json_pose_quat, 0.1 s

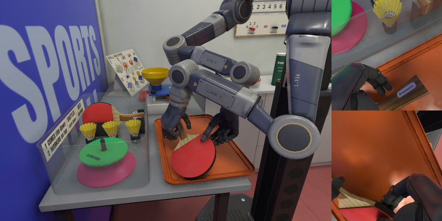R 285 133 87, 78 32 -54, -47 -27 -84, 8, tips 16 35 124, 23 58 126, 7 58 125, -10 43 56, -22 41 51. L 352 48 82, -49 -27 -83, -86 -1 51, 46, tips 15 -16 124, 23 -77 126, 6 -77 125, -10 -40 63, -22 -40 57. Base. Camera 450 653 435, -7 -91 -40, -100 9 -3
{"right": {"position": [0.285, 0.133, 0.087], "rotation": [0.390, -0.746, 0.461, -0.280], "gripper": 0.008, "thumb": [0.016, 0.035, 0.124], "index": [0.023, 0.058, 0.126], "middle": [0.007, 0.058, 0.125], "ring": [-0.010, 0.043, 0.056], "little": [-0.022, 0.041, 0.051]}, "left": {"position": [0.352, 0.048, 0.082], "rotation": [0.277, 0.706, -0.645, -0.093], "gripper": 0.046, "thumb": [0.015, -0.016, 0.124], "index": [0.023, -0.077, 0.126], "middle": [0.006, -0.077, 0.125], "ring": [-0.010, -0.040, 0.063], "little": [-0.022, -0.040, 0.057]}, "base": [0.000, 0.000, 0.000]}

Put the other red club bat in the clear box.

{"right": {"position": [0.285, 0.133, 0.088], "gripper": 0.000, "thumb": [0.017, 0.052, 0.118], "index": [0.022, 0.048, 0.122], "middle": [0.006, 0.051, 0.122], "little": [-0.021, 0.041, 0.051]}, "left": {"thumb": [0.015, -0.016, 0.125], "index": [0.023, -0.078, 0.126], "ring": [-0.010, -0.040, 0.066], "little": [-0.022, -0.040, 0.058]}}
